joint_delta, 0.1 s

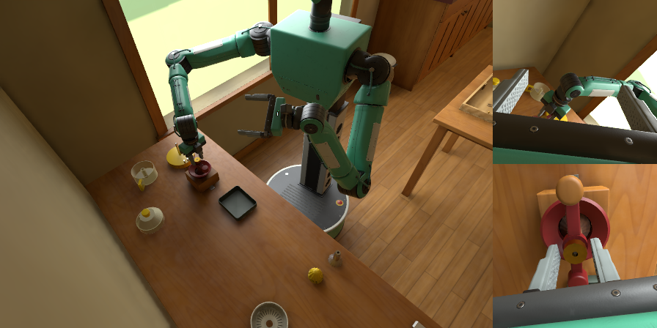R joints 73 51 -88 103 76 -82 -34, 564 -270 151, 0 -1 -100, -100 5 0, 38. L joints 39 16 -16 129 -113 67 20, 526 22 521, 40 -91 -7, -82 -39 41, 110. Torso joints 782. Base. Camera 1056 524 1126, -47 -46 -76, -63 77 -8

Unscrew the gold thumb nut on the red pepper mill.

R487498515500493492780500 L499500500500500499499500 T501 B500500500
